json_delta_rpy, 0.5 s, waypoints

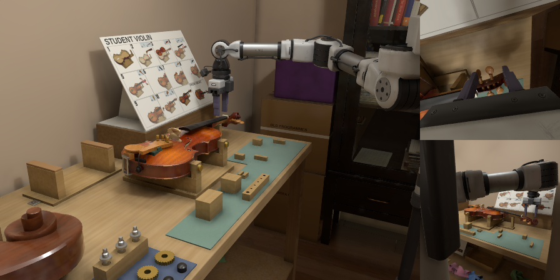R 808 -254 102, 0 0 -100, -15 -99 0, 54. Base. Camera 362 1058 464, 33 -89 -33, -94 -35 0

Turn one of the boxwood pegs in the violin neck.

{"arm": {"position": {"x": 1.3, "y": 4.7, "z": -5.7}, "rotation": {"roll": -0.1, "pitch": 0.0, "yaw": 0.0}}, "base": {"forward": 0.1, "left": 0.2, "turn_left": 0.0}}
